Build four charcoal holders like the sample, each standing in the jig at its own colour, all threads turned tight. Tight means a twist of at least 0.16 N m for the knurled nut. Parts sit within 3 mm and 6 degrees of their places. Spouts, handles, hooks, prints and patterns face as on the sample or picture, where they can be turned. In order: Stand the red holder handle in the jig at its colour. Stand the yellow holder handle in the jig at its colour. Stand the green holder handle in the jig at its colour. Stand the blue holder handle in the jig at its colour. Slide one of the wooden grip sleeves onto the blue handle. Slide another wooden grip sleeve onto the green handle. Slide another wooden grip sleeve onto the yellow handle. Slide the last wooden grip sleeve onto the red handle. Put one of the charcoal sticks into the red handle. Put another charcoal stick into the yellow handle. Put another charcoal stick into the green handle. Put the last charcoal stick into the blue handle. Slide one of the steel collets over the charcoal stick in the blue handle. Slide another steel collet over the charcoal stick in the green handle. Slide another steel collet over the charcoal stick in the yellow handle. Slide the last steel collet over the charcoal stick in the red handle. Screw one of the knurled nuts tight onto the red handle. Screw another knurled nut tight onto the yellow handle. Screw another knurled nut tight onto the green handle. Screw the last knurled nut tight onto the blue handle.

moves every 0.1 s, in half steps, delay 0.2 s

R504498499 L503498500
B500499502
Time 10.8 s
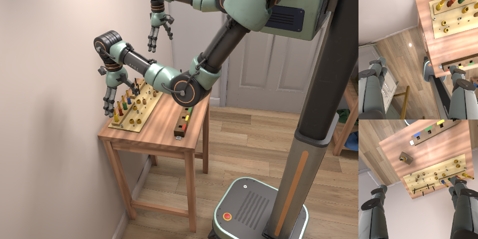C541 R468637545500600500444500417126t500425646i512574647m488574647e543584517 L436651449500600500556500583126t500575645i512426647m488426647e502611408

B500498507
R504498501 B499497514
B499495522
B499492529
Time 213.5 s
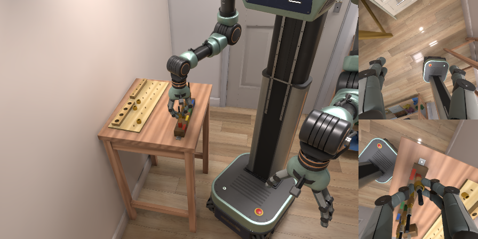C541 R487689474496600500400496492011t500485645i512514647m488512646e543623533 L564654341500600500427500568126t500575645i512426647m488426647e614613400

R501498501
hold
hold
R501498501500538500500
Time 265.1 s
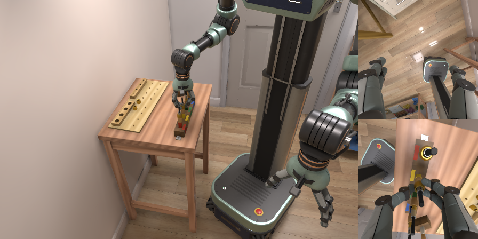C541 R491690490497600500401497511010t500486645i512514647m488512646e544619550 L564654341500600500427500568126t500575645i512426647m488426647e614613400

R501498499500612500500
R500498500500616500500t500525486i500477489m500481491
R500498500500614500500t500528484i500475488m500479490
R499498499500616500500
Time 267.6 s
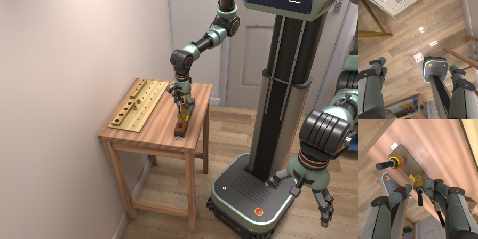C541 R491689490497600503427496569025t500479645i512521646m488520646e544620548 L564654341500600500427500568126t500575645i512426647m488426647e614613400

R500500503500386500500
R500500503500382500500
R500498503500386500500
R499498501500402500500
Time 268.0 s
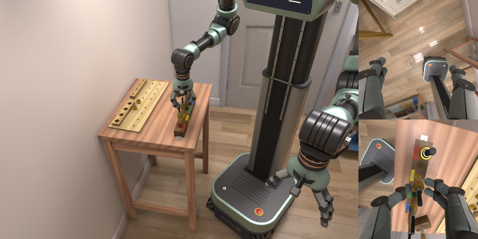C541 R491689490496600500401496488025t500479645i512521646m488520646e544619550 L564654341500600500427500568126t500575645i512426647m488426647e614613400

R499498501500420500500
R500498503500452500500
hold
hold
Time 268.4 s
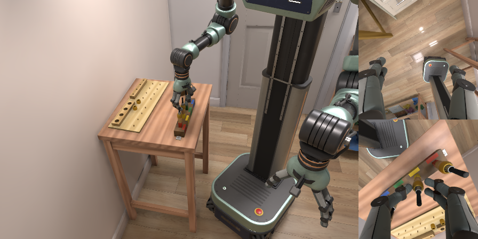C541 R490689490497600498429496429025t500479645i512521646m488520646e543618552 L563654341500600500427500568126t500575645i512426647m488426647e614613400

hold
R503500503500506500500t500505500i500496500m500496500
R503502503500510500500
R503500503500514500500i500496500m500496500
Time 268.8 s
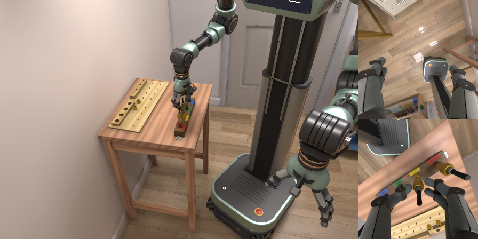C541 R491689490497600498431497427025t500479645i512521646m488520646e542618552 L564654341500600500427500568126t500575645i512426647m488426647e614613400

R501498501500520500500t500505500i500496500m500496500
R501498501500528500500t500499500i500501500m500496500
R501500501500538500500t500499500m500498500
R503500500500556500500t500512495i500491497m500492497
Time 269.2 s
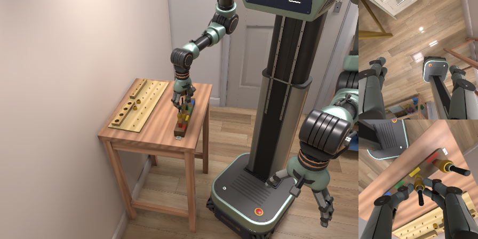C541 R491689491497600498422497437016t500483646i512517647m488516647e543618552 L564654341500600500427500568126t500575645i512426647m488426647e614613400

R503498500500572500500t500523489i500482493m500485493
R503498500499582501500m500485493
R501498499499586501500t500520490m500485493
R501496499500590500500t500523489i500482493m500483493
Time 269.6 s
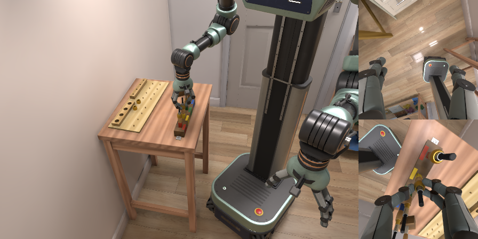C541 R491690491497600500403497478011t500486644i512515646m488513646e544619551 L563654341500600500427500568126t500575645i512426647m488426647e614613400

R501496499500592500500t500525486i500479491m500481491
R500498500500592500500t500528485i500477490m500478490
R500498500500586500500
R500496500500552500500i500478490
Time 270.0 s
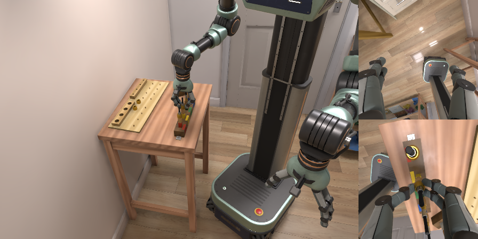C541 R491690490497600502410496543011t500486644i512515646m488513646e545619549 L563654341500600500427500568126t500575645i512426647m488426647e614613400

R501498501500520500500
hold
hold
Rt500521489i500483493m500483492
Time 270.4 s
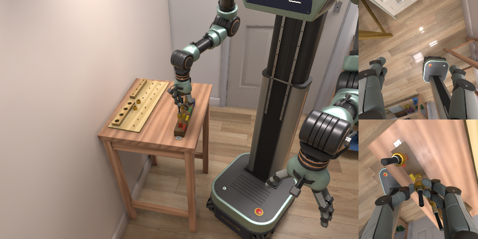C541 R491690490498600503427496569011t500486644i512515646m488513646e544620548 L564654341500600500427500568126t500575645i512426647m488426647e614613400

Rt500508497i500494498m500494498
Rt500499500i500501500m500501500
Rt500498500i500502500m500502500
Rt500497500i500503500m500503500
Rt500497500i500504500m500503500
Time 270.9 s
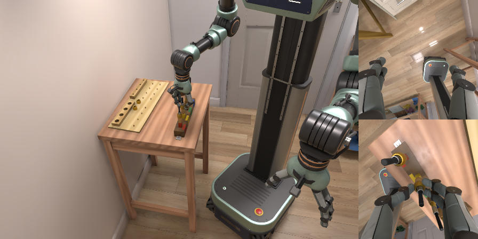C541 R491690490498600503428496569014t500484645i512516646m488515646e544620548 L564654341500600500427500568126t500575645i512426647m488426647e614613400

Rt500497500i500504500
R500498503
Ri500501500m500502500
Rt500498500
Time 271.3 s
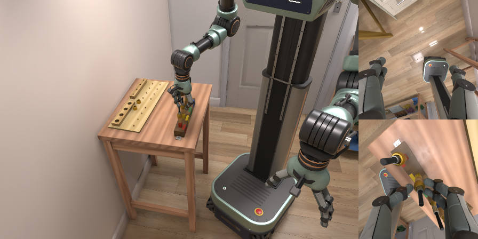C541 R491690490498600503428496569021t500481645i512520646m488518646e544620548 L564654341500600500427500568126t500575645i512426647m488426647e614613400

R500496500m500502500
R501484501i500501500
R501468501
R501446501t500499500
R500430503500498500500
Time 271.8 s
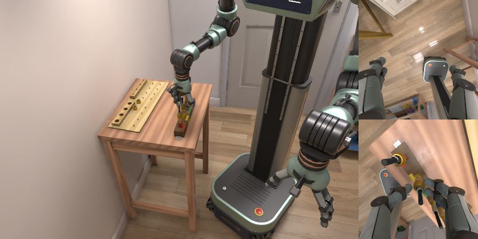C541 R491688490498600503428496570025t500479645i512520646m488521646e544620548 L564654341500600500427500568126t500575645i512426647m488426647e614613400

R491432506500490500500
R480448511500476500500
R455474522500452497500
R429494533500428497500
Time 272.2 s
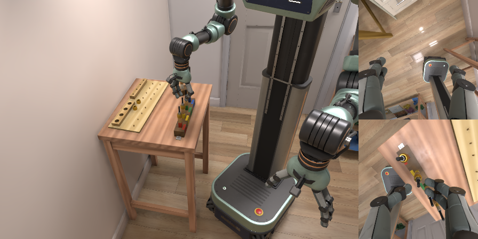C541 R490675490497600503426496567026t500478645i512521646m488521646e541618552 L564654341500600500427500568126t500575645i512426647m488426647e614613400

R416512540500414497500
R412520542499408499500
R412526542499406499500
R413530540499404499500
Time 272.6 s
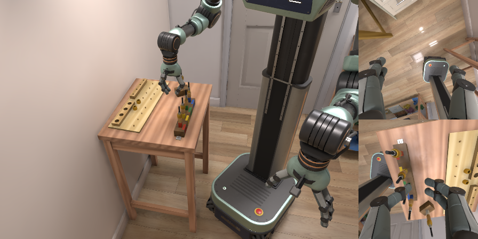C541 R477673496498600502403498525026t500478645i512521646m488521646e521612562 L563654341500600500427500568126t500575645i512426647m488426647e614613400

R419532537497410500500
R422536537497414500500
R425538535499418501500
R425538535499418501500
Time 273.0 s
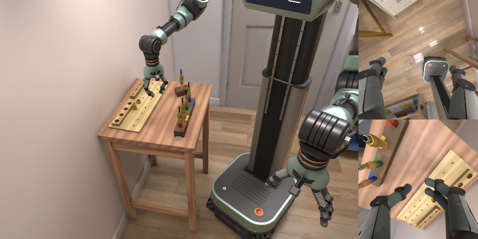C541 R458680505499600499410499457026t500478645i512521646m488521646e507604566 L563654341500600500427500568126t500575645i512426647m488426647e614613400

R429542533499420501500
R432546533499424504500
R437548530499430504500
R445552526500436503500
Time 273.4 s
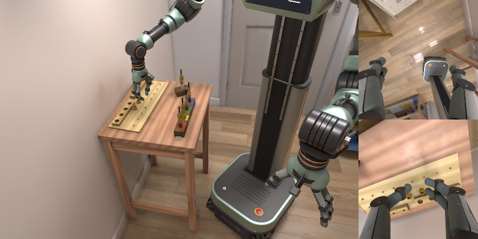C541 R441689512500600498451498413026t500478645i512521646m488521646e500604560 L563654341500600500427500568126t500575645i512426647m488426647e614613400

R455552522500448503500
R474540514500468503500
R493528507500484503500
R501512504
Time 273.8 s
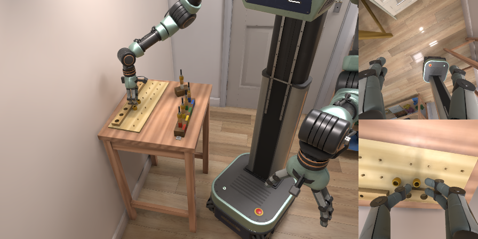C541 R428701518500600496494496400026t500478645i512521646m488521646e494607548 L563654341500600500427500568126t500575645i512426647m488426647e614613400

hold
R503498500500500500500
R503498500
hold
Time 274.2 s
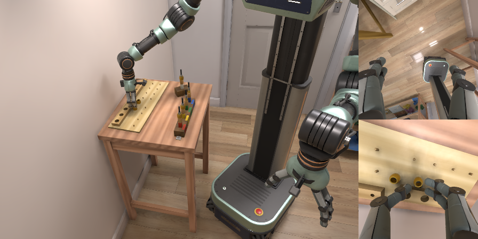C541 R427705519500600496501496400026t500478645i512521646m488521646e493608544 L563654341500600500427500568126t500575645i512426647m488426647e614613400

R501500501
R504510501
R504520501
R503522500
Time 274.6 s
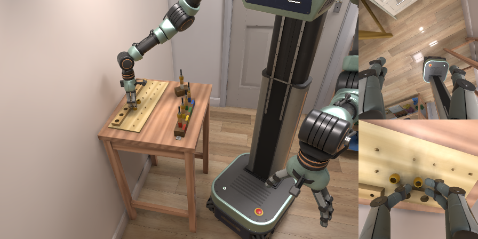C541 R427705519500600496501496400026t500478645i512521646m488521646e493608544 L563654341500600500427500568126t500575645i512426647m488426647e614613400

R500516500
R500508500
hold
hold
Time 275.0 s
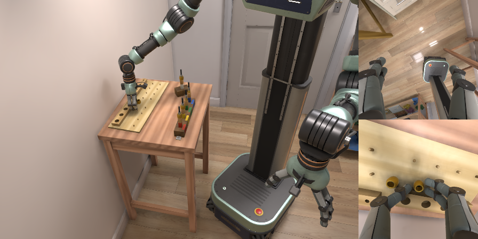C541 R427709519500600496501496400026t500478645i512521646m488521646e492608539 L563654341500600500427500568126t500575645i512426647m488426647e614613400

hold
hold
Rt500503500i500497500m500496500
R503498500t500504500i500496500m500495500
